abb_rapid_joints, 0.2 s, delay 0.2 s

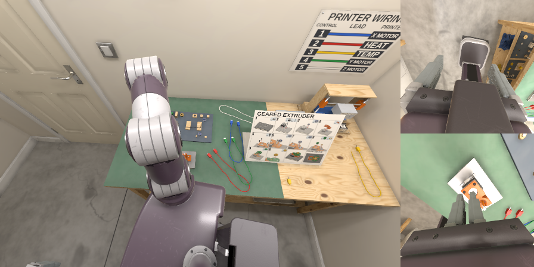R joints 66 9 62 109 -8 0 146, 152 -392 961, 0 0 -100, -40 -92 0, 12. L joints -7 5 46 97 0 31 7, 388 145 1072, 0 0 -100, 0 -100 0, 94. Torso joints 857. Base. Head -79 58. Camera -46 -69 1718, 10 -52 -85, -98 -18 0
T_ROB_R: MoveAbsJ [65.9,8.9,62.2,108.9,-7.9,-0.4,145.5], vmax, fine, tool0;
T_ROB_R: g_MoveTo 12.3;
T_ROB_L: MoveAbsJ [-7.5,5.2,46.5,97.3,0.0,31.1,7.5], vmax, fine, tool0;
T_ROB_L: g_MoveTo 94.0;
Set_torso [857.2];
Set_base [0.0,0.0,0.0];
Set_head [-79.4,58.2];

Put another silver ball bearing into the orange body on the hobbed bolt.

T_ROB_R: MoveAbsJ [76.8,16.1,44.8,106.4,-0.6,12.6,103.3], vmax, fine, tool0;
T_ROB_L: MoveAbsJ [-7.4,5.0,46.4,97.4,0.1,31.2,7.4], vmax, fine, tool0;
Set_torso [855.8];
Set_base [0.0,0.1,0.0];
